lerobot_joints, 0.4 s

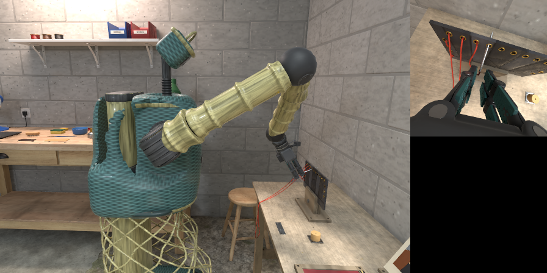R joints 124 10 54 119 -106 -58 -66, 665 102 880, 53 0 -85, -2 -100 -1, 18. Torso joints 544. Base. Camera 271 -1118 1326, -5 98 -22, 100 5 0
{"j1.pos": 124.2, "j2.pos": 9.7, "j3.pos": 54.1, "j4.pos": 118.5, "j5.pos": -106.2, "j6.pos": -58.3, "j7.pos": -66.3, "grip.pos": 16, "t1.pos": 544.3, "forward.pos": 0.0, "left.pos": 0.0, "turn_left.pos": 0.0}

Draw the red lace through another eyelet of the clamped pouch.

{"j1.pos": 124.3, "j2.pos": 9.4, "j3.pos": 54.2, "j4.pos": 118.0, "j5.pos": -105.5, "j6.pos": -58.6, "j7.pos": -66.0, "grip.pos": 1, "t1.pos": 544.3, "forward.pos": 0.1, "left.pos": 0.0, "turn_left.pos": 0.0}
